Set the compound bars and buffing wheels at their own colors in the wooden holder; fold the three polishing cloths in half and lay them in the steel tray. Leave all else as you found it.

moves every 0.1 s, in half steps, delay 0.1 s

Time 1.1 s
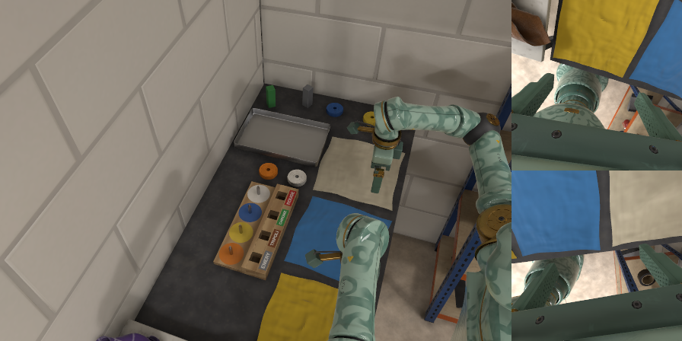C550 R571750451500600501527499596110e636724463 L538737358500600499526501597110e529685287

hold
B501498500
B504492500
R500500500 B508484500
L499500504 B512476500
B515469500
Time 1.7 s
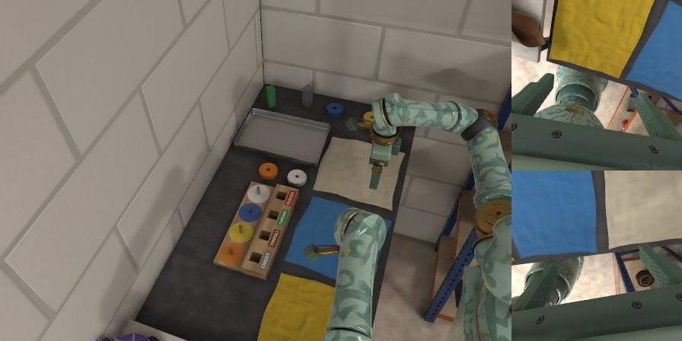C550 R570750456500600501527499596110e635724467 L537737363500600499526501597110e528685291

B518463500
B521458500
R501500503 B523454501
B525451501
B525449500
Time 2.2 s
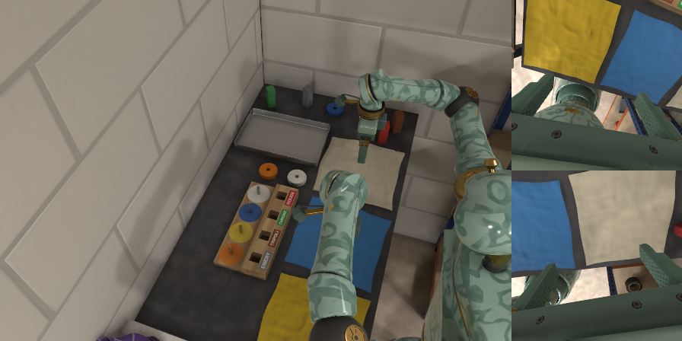C550 R565750483500600501527499596110e629724495 L532737390500600499526501597110e522685319

B525450500
B524452500
B523454500
B521458500
B518463500
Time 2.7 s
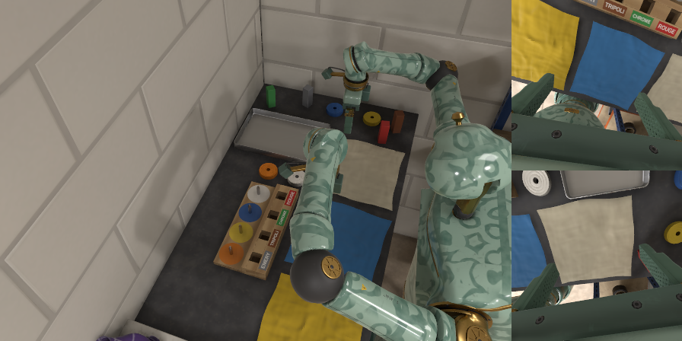C550 R559750512500600500527499596110e624724523 L526737419500600499526501597110e517685347

B515469500
B512477500
B508485500
B503492500
hold
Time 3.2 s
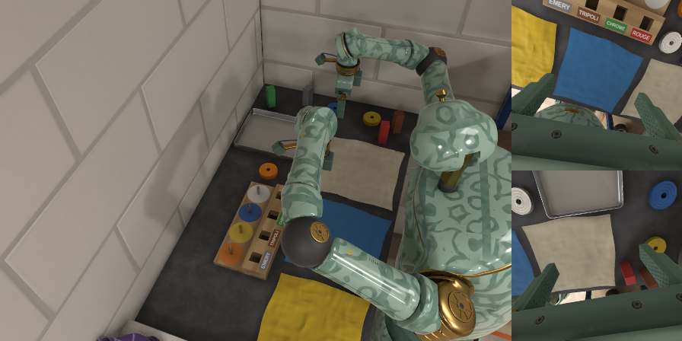C550 R556750524500600500527500596110e622724535 L524737431500600499526501597110e515685359

hold
hold
hold
hold
hold
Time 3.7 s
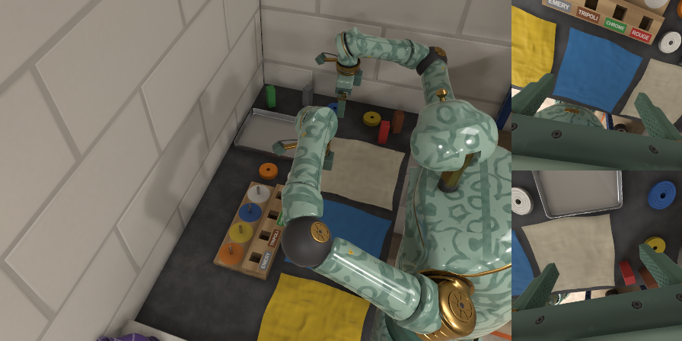C550 R557750524500600501527499596110e622724536 L524737431500600499526501597110e515685360

hold
hold
R494504491501500503500 L494502487502506501500
R487508484502500504497 L487504472504512505500
R479512477501502506500 L480508458506518506500
R476516472500502507496 L477510448507522507500
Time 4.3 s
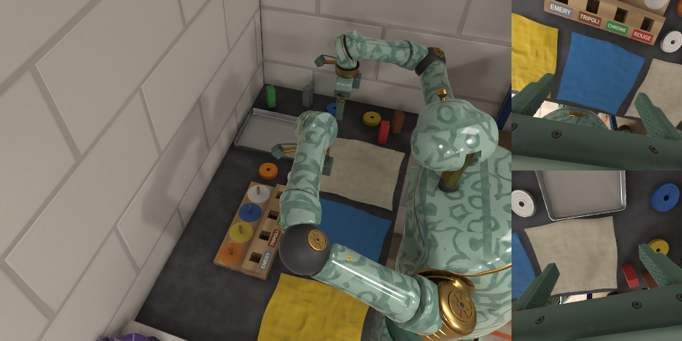C550 R555751522498600501527499596107e621724536 L522738427498600501532500595110e513686356

R472520467502502508500 L472512441509526508500
R468520465503502509500 L468512433509528508500
R467522463503502509500 L466514429509530508500
R465522462502502511495e482512502 L467514430509530511500e487552412
R465522462502502511500e465524498 L469514431509530511500
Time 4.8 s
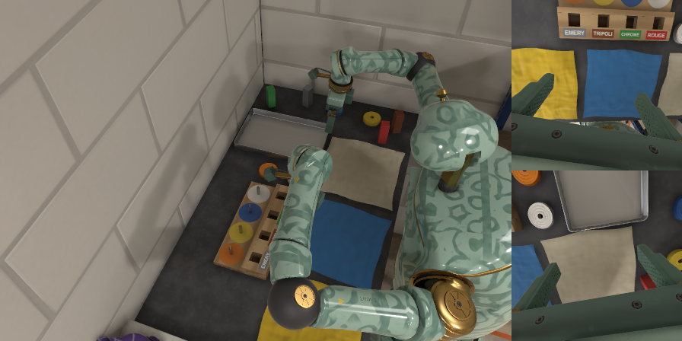C550 R546757513490599504529499596100e614729536 L514742410492599511555495583110e508695335

R465522462503502509497 L469514431508530510500
R465524462503502509500 L466514432508530510500
R465520462502502511500 L466512432508530510500
R468520462502500511500 L469512431509530508500
R468522462502502511496 L469514431511530509500
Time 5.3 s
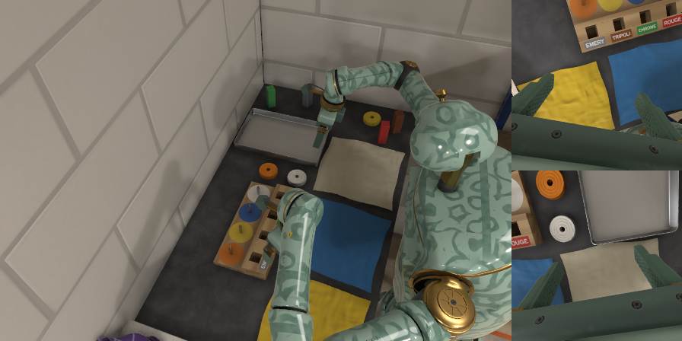C550 R536764502480598507531499595097e602737535 L504746389488596524579494561110e511713306

R465522462502502511500 L467514430509530511500
R467522463503502509500 L469512431508530510500
R468522465503502509500 L471512435508528510500
R471518468503502509496 L474512442508526510500
R476516472502500508500e472528484 L478510450507524507500
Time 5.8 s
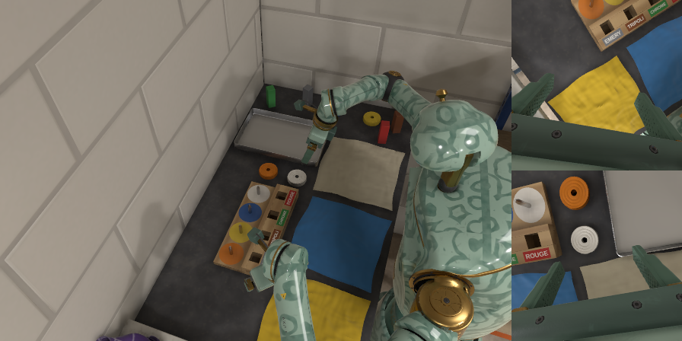C550 R527770493472596510533500594089e594743532 L497749373488593535592497539110e521723290

R479512477500500507500e477526485 L483508457506520506500
R485510483501502506500 L486504467504514505500
R491508489 L491504477502510504500
R494502494 L495502489
hold
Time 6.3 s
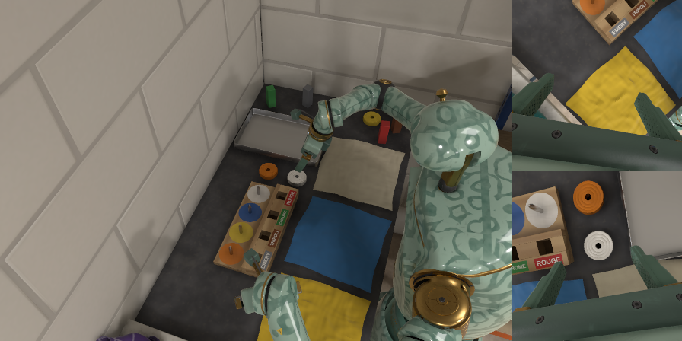C550 R523773488468594511534500594089e588748529 L493751364489591541597500525110e530727281

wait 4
R503500499
hold
hold
hold
R499508502500500500497
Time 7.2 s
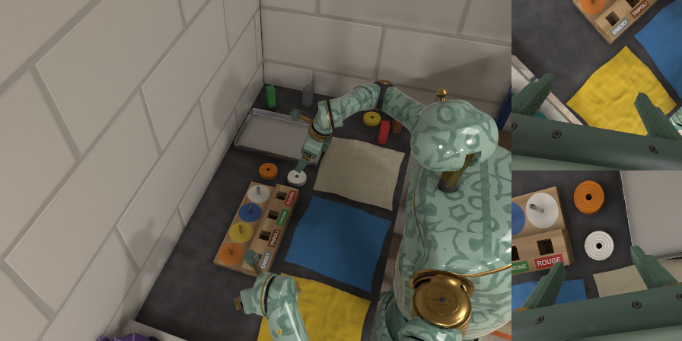C550 R523773488468594511534500594089e587748529 L493751364489591541597500525110e530727281

R496522502500500500494
R493534503
R491540503501500503496
R488548504
R488552504500500500500e511544483 L501498498
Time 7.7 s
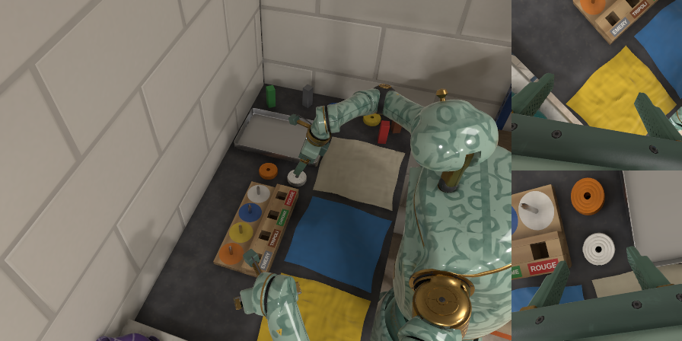C550 R521780488468594512534500594079e589753528 L493751364489591541597500525110e530727281

R491552503
R494550501
R499544502
R500536500
R500526500
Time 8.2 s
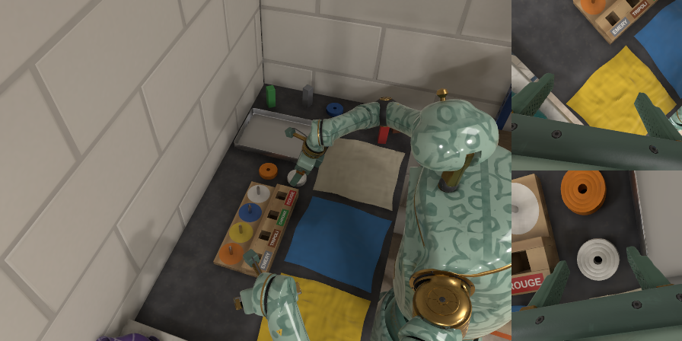C550 R519794489468594512533500594079e592762524 L493751363489591541597500525110e530727281

R502522497
R501500506500500500500
hold
L502496504
R503500499
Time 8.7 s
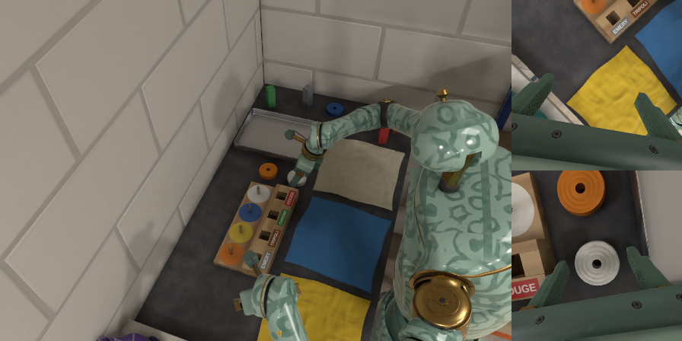C550 R518795490468594513534499594079e593763523 L493752363489591541597500525110e530727281

hold
R501500503
Re499490504
Re499484509
R502498501
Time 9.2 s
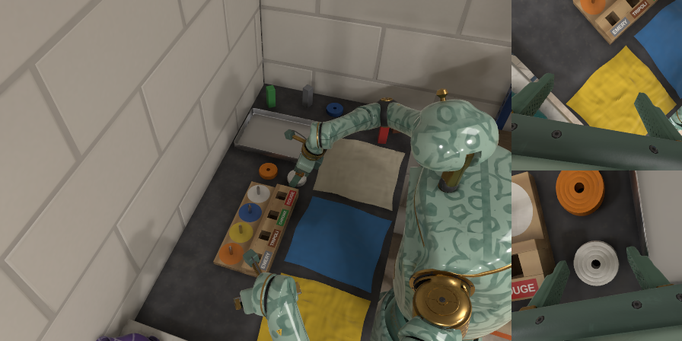C550 R518795490468594512534499594079e593762524 L493751364489591541597500525110e530727281

hold
hold
hold
hold
Re499492504
Re497470515
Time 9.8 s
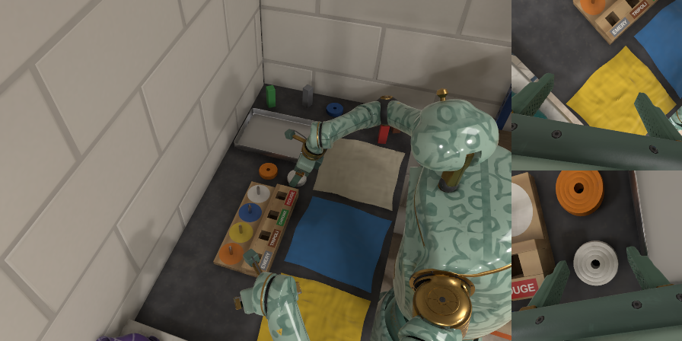C550 R518795490468594512534499594079e593761525 L493751363489591541597500525110e530727281

Re494450523
R501498498e493444522
Re492446519
Re492446516
Re491448513
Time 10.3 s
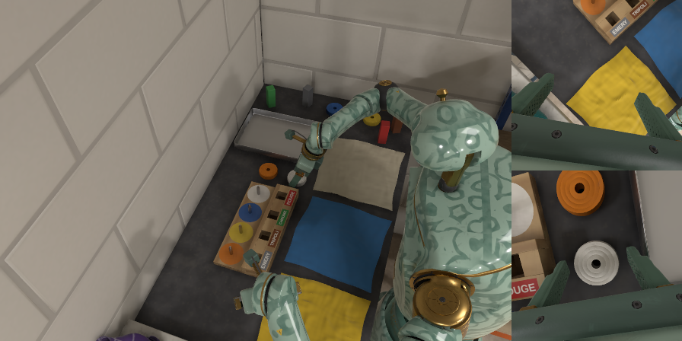C550 R518795490468594513534499594079e591749529 L493751363489591541597500525110e530727281

Re492450509
R503500499e491452506
Re489452505
Re488452504
Re489454502
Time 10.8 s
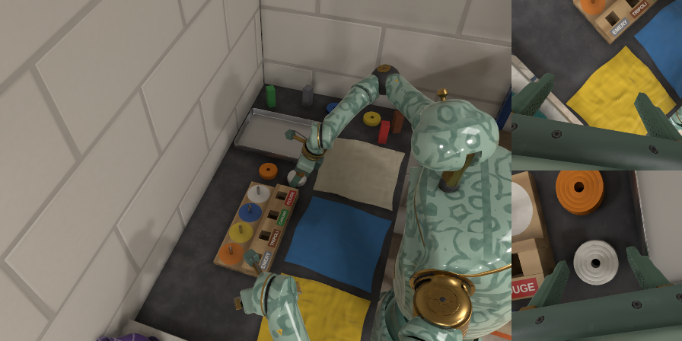C550 R518795490467594512534500594079e588733532 L493751364489591541597500525110e530727281

R502498501e491464499
hold
hold
hold
hold
R501506498
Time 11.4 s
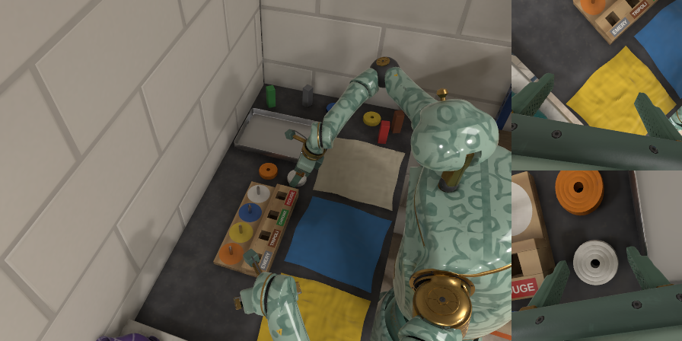C550 R518795490468594512534500594079e587729532 L493751364489591541597500525110e530727281

R502512497501498498500
R503514495
R503510495498500499500
hold
R502500501
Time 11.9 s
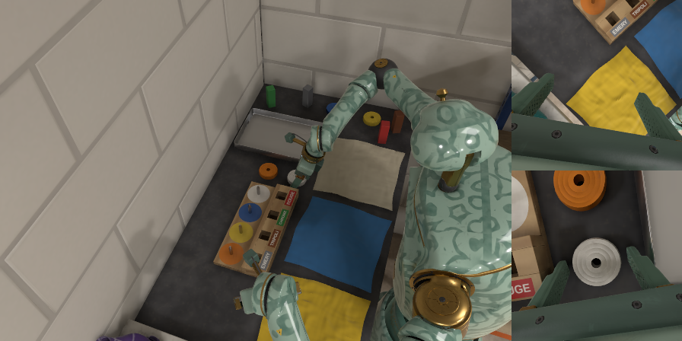C550 R519798489468594512533500594079e586730532 L493751363489591541597500525110e530727281

hold
R500500500
R500500500500500500497
hold
R501498498500500500497
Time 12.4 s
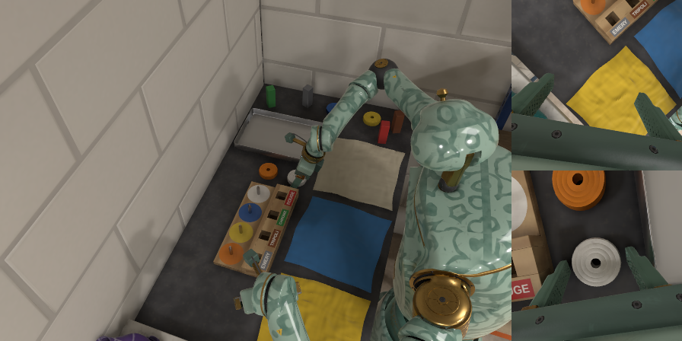C550 R519798489468594511533500594076e586730532 L493751363489591541597500525110e530727281

hold
R500498500500500500497
hold
R500500500500500500497
hold
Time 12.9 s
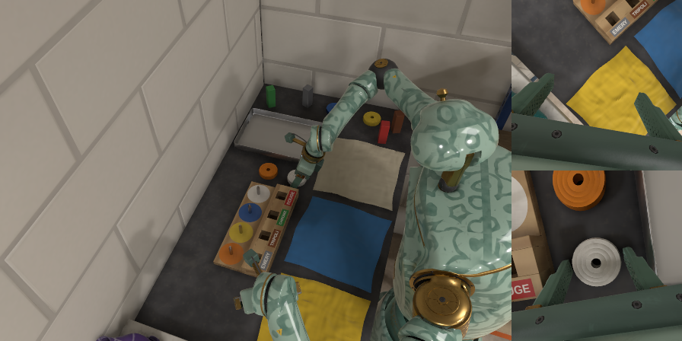C550 R519798489469594511533500594067e586730532 L493751364489591541597500525110e530727281

R503500499502500501497
hold
R500498500500500500497
hold
R500498500500500500497
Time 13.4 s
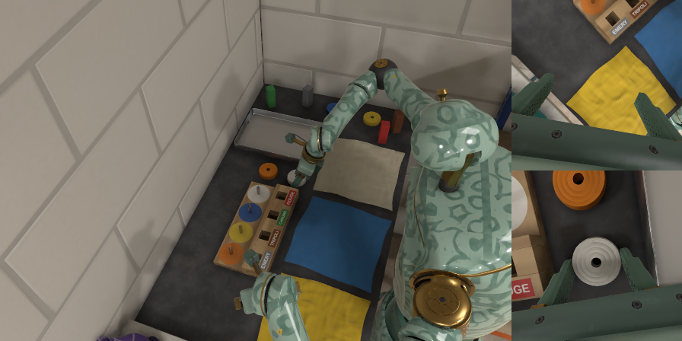C550 R519798489468594512533499594062e586730532 L493751364489591541597500525110e530727281

hold
R502500501500500500497
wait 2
R501498498500500500497
hold
R500496500
R500484500
R502466501
R502450501
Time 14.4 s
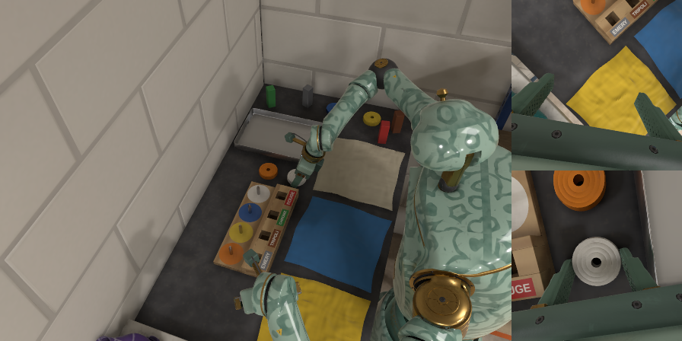C550 R519796489468594512533499594061e587729532 L493751364489591541597500525110e530727281

R501442498
R492438494500498500500
R481440489
R461460479500498500500
R442480468500496500500
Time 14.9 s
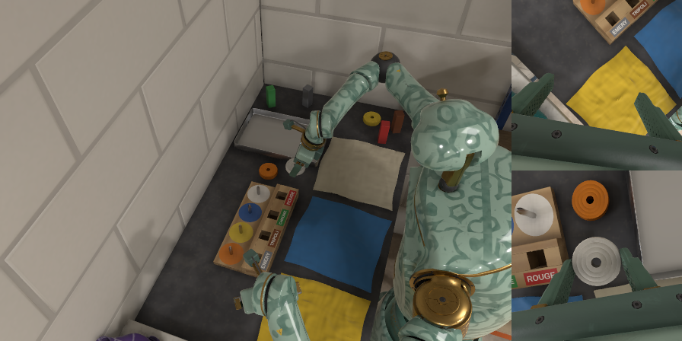C550 R516781488468594511532500595061e583722531 L493751364489591541597500525110e530727281

R431494463500494500500
R427498461500494500500
R431500463e436494462
R437500465501496503500
R447504472501496503500
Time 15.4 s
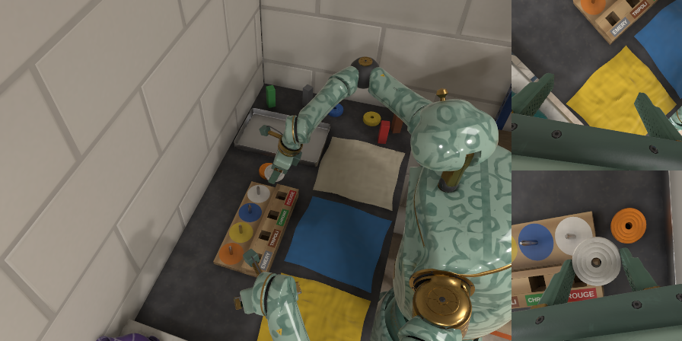C550 R499780479468594510529500596061e568721523 L493751364489591541597500525110e530727281

R459508478500496500500
R472512484
R482512488
R492508494
hold
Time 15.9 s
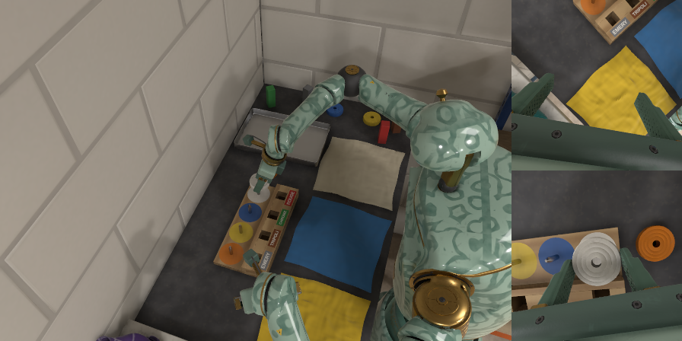C550 R488782473468594509526499596061e559723516 L493751363489591541597500525110e530727281

hold
hold
R497502501499500502500
R494508501
R496514502
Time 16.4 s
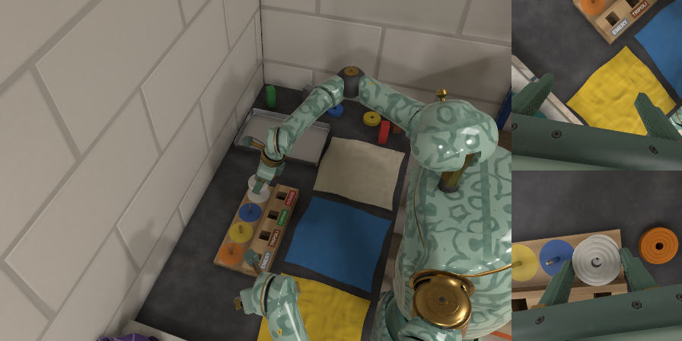C550 R487783473467594509526500596061e559724516 L493751363489591541597500525110e530727281

R498518499
R500524500
R500526500
R502526501
R502524501
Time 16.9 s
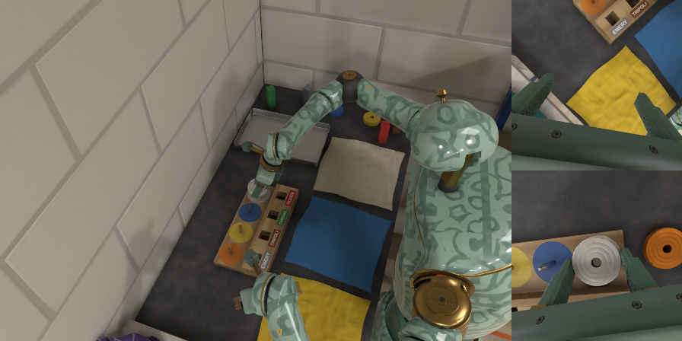C550 R487789473468594509526500596061e558727515 L493751363489591541597500525110e530727281

R500520500
R500518500
R500514500
R500508500
R500504500
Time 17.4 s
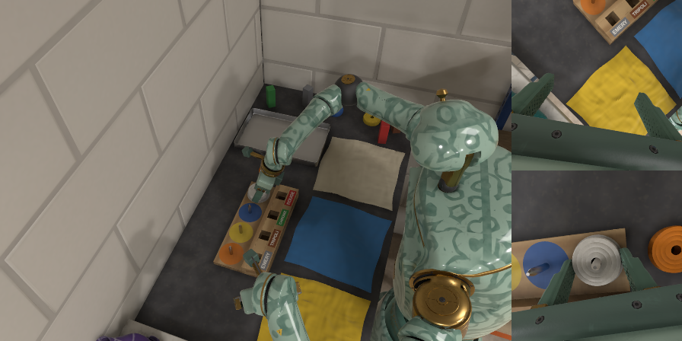C550 R487794473467594509526500596061e558730515 L493751363489591541597500525110e530727281

hold
hold
hold
R502500501500500500515
hold
hold
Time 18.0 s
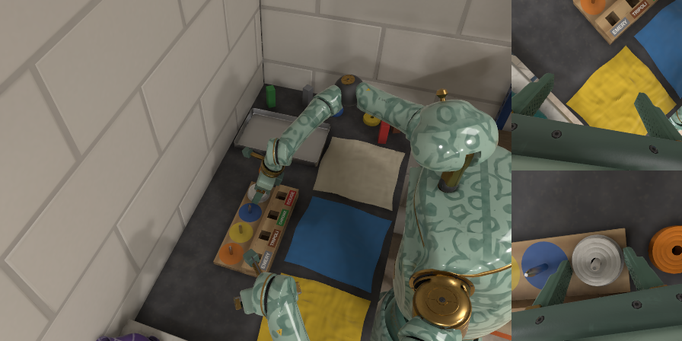C550 R487795474468594509526500596076e558730515 L493751363489591541597500525110e530727281

hold
hold
R500498500
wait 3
R501484498
R501466498
R502450501
R502444504
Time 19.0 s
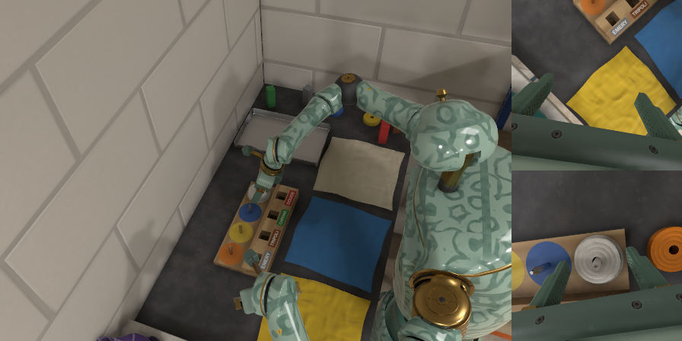C550 R487790473467594509526500597076e559727516 L493751363489591541597500525110e530727281

R504444512
R509450526500502500500
R517468547500504500500
R523488566500504500500
R527500575500504500500
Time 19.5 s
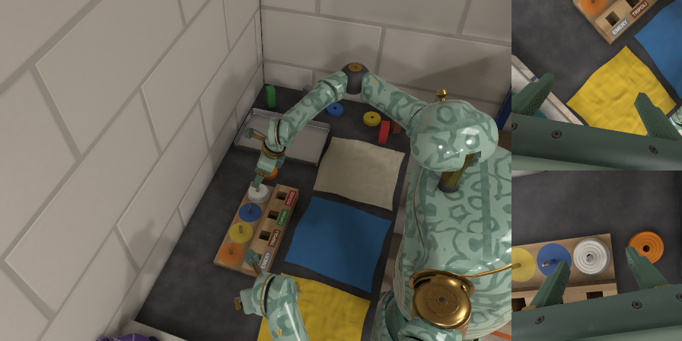C550 R490778481467594510528500596076e566722521 L493751363489591541597500525110e530727281

R525504574500504500500
R521516562501504498500
R515532546501504498500
R508550524
R503560509
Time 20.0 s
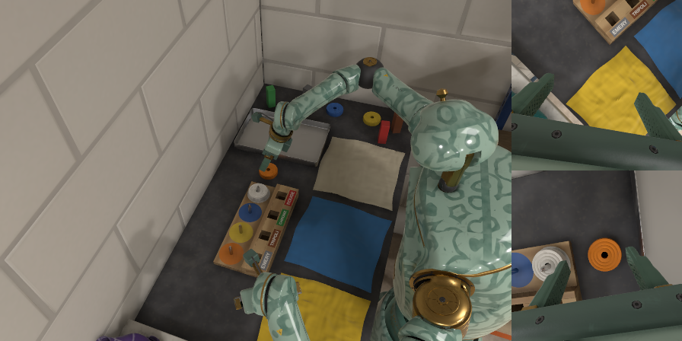C550 R495782497468594511531500595076e574725527 L493751363489591541597500525110e530727281

R502556501
R501546498e495516497
R501536498e497508498
R500526500e501510498
R502514501
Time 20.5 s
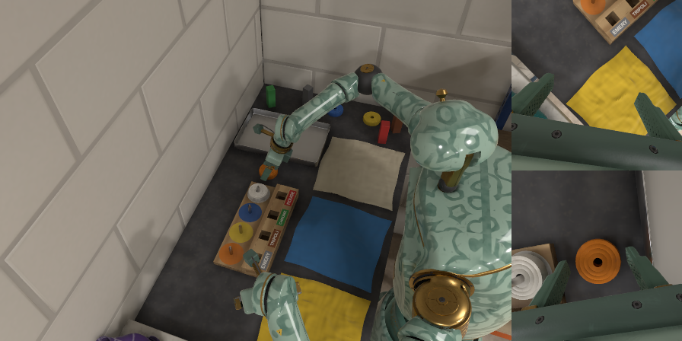C550 R495797498469594511531499595076e574731526 L493751363489591541597500525110e530727281

hold
R501498498
hold
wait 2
R500500500499500502497
hold
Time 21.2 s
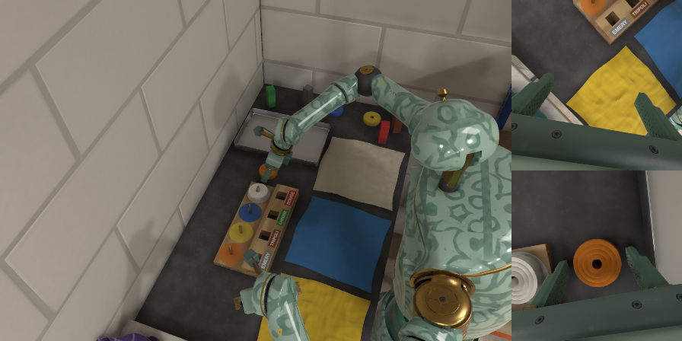C550 R495798498468594511531499595076e574731526 L493751364489591541597500525110e530726281

R503498499500500500497
hold
R500498500500500500497
hold
R500500500500500500497
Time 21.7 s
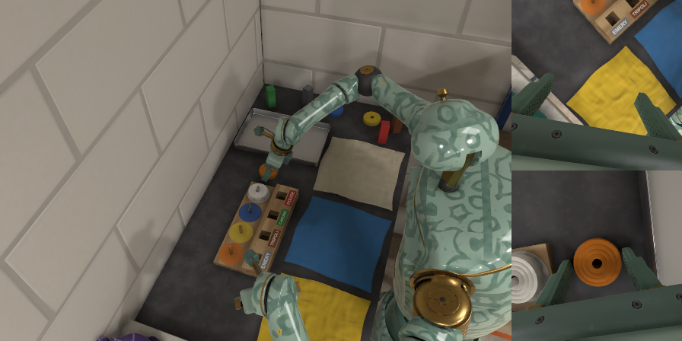C550 R495798498468594511531500595067e574731526 L493751363489591541597500525110e530726281

hold
R503498499500500500497
hold
R500498500500500500497
hold
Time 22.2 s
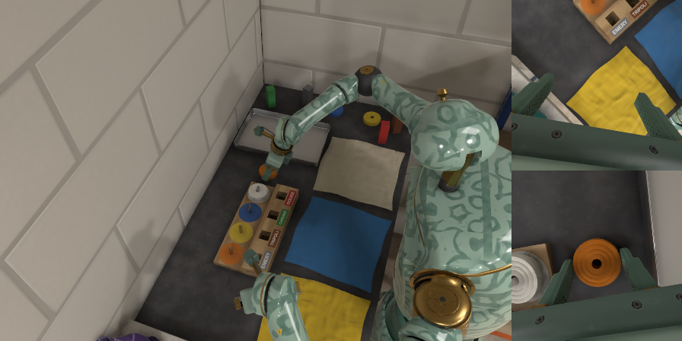C550 R495798498468594511531500595061e574731526 L493751364489591541597500525110e530726281

R500500500502500501497
hold
R503500499500500500497
hold
hold
R500482500
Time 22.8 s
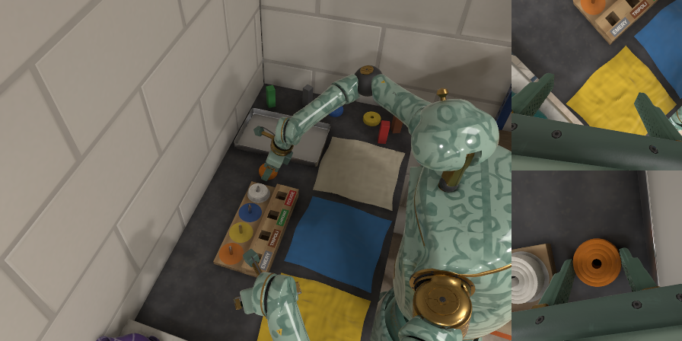C550 R495798498468594511531500595061e574731526 L493751363489591541597500525110e530726281

R500460500
R500440500 L501498498
R501432498
R499428490
R494432477500496500500
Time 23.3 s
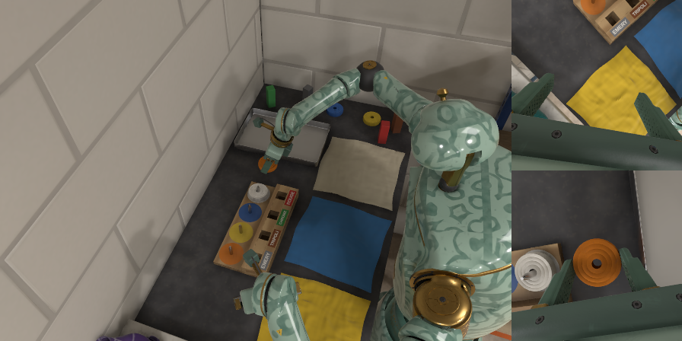C550 R495785497468594511531500595061e575725527 L493751363489591541597500525110e530726281

R482454452500492500500
R474480427501488498500
R469496412500486500500
R468500407500486500500
R468500407500486500500e439492450
